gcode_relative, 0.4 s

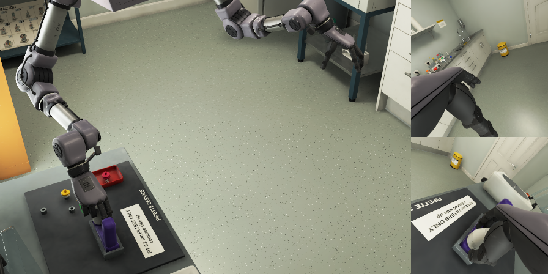R 420 -457 850, -1 -1 -100, 100 -5 -1, 47, tips 16 16 124, 23 78 125, 5 77 125, -11 40 66, -27 37 59. L 576 429 1061, 13 -4 -99, -86 -50 -9, 96, tips 15 12 123, 26 -105 124, 5 -106 125, -16 -106 122, -40 -102 103. Base. Camera 1515 -968 1990, -61 52 -60, 66 75 -2

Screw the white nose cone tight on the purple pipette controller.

T1 G91 G1 X-0.4 Y0.1 Z0.2 A0.1 B0.3 C43.0 S47.0
